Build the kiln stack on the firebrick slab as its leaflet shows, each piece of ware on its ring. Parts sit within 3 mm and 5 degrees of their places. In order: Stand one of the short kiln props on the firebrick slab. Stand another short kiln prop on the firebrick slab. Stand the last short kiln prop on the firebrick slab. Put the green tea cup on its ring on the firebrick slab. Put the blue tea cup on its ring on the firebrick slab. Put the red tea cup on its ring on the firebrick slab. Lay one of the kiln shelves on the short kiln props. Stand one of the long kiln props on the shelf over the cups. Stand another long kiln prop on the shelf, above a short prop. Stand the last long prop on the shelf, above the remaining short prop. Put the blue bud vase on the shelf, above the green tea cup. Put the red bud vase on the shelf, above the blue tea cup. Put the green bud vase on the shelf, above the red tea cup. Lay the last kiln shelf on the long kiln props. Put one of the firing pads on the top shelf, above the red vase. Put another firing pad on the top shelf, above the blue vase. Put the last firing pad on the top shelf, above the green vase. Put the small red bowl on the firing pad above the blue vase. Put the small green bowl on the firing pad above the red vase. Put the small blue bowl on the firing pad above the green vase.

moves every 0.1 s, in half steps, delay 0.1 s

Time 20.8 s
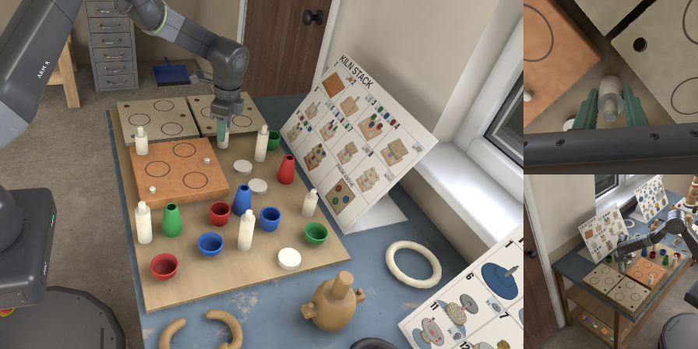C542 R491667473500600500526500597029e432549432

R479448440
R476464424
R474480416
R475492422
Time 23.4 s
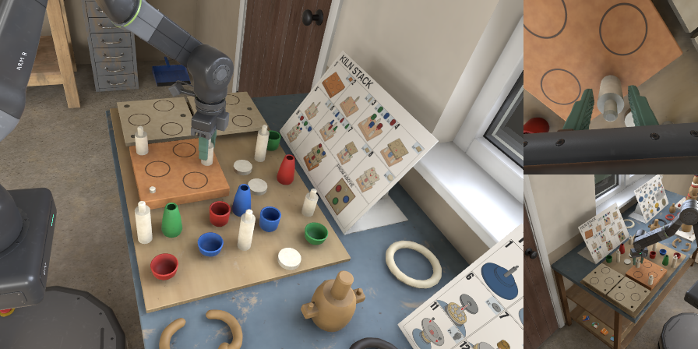C542 R482663447499600500526500597043e426537418

R518458492
R537450480
R563456470
R585470459
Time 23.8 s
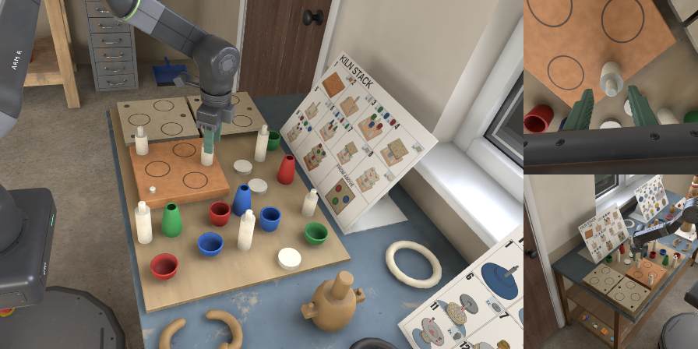C542 R487655445499600500526500597043e425535414

R595486456
R598496454502500499503
R598500454
R596500455499500498500
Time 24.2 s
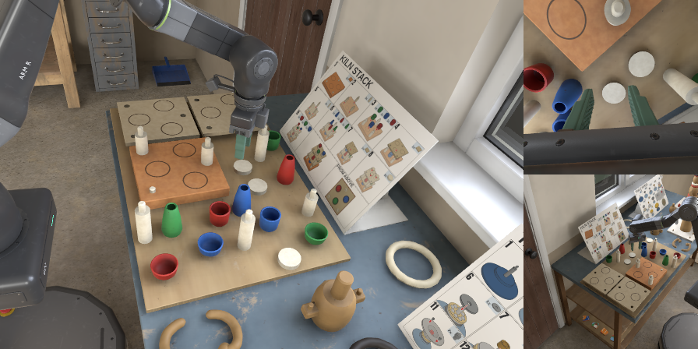C542 R507651436499600501526500597043e436539410

R596500455
R596500455
R595502456
R589506459
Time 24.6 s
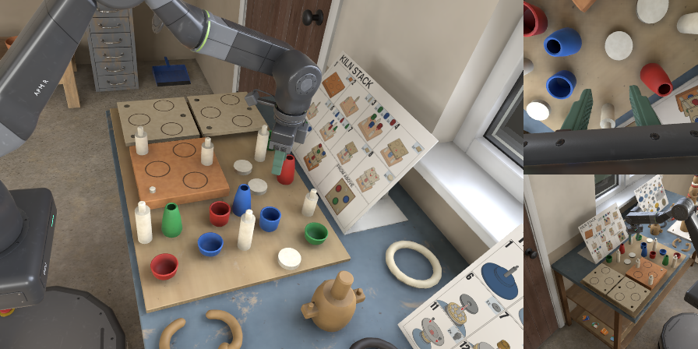C542 R528651426499600500526500597046e449548407

R576510467
R558512473
R534512482
R514512492
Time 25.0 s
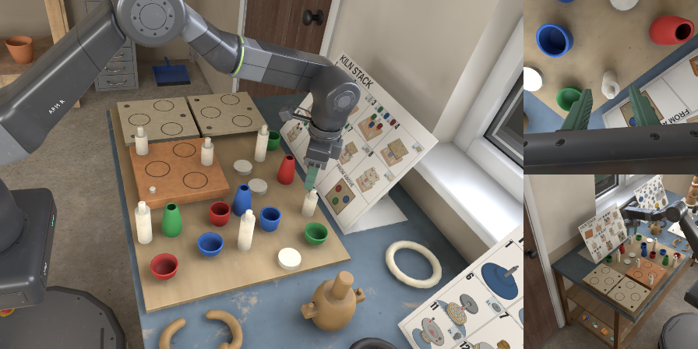C542 R545654419499600500526500597046e461560405

R503508498
R500502500
hold
hold
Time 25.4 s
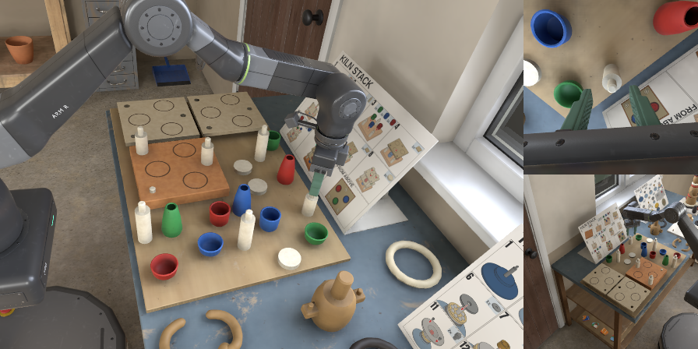C542 R548656418500600500526500597046e463562405

hold
hold
R497498502
hold
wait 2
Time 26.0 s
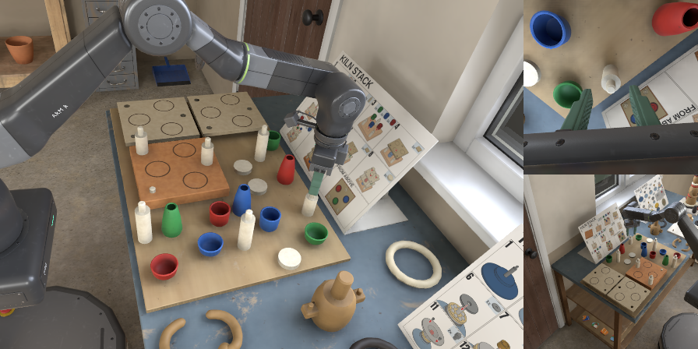C542 R547656418500600500526500597046e462562405

R499508498
R499518498
R497536499
R498548501
R498550501
